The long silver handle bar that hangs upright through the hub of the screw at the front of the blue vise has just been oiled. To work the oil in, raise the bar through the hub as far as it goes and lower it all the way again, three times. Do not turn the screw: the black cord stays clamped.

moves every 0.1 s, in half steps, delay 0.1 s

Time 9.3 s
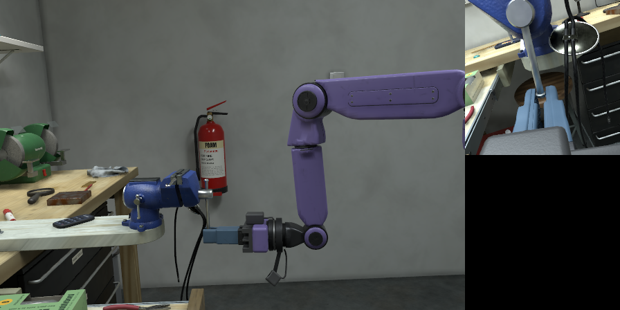C508 R481573460401499512512511599010e538505452

R500508498
hold
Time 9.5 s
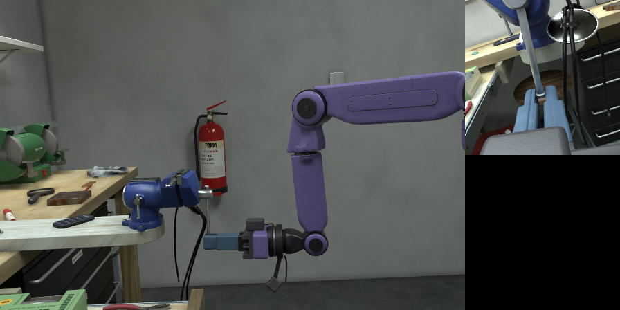C508 R481575460401500512512511599010e538508452

R500488500
R500470502
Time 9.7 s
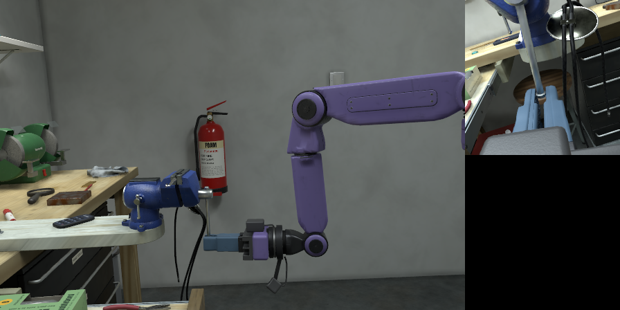C508 R481575460401500512512511599010e538508452

R500446504
R502430506
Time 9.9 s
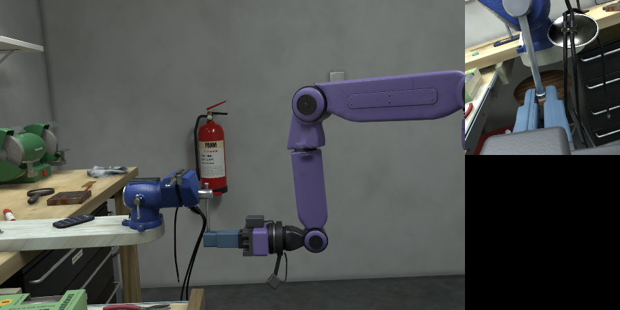C508 R481572460401500512512511599010e538505452

R502432506
R500444506
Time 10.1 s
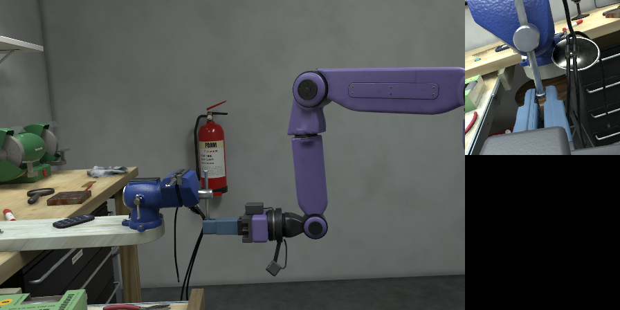C508 R481564461401501512512511599010e539497453

R500464504
R500480502
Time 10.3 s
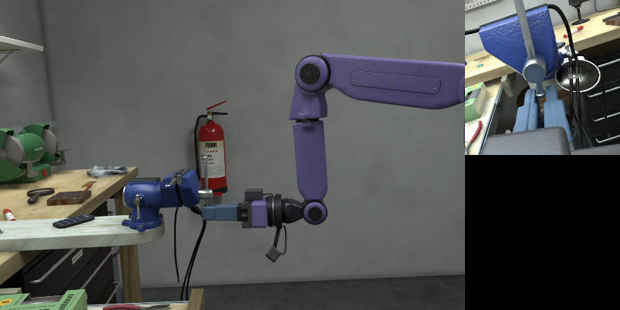C508 R481558461401501512512511599010e540490452

R500490502
R500498502
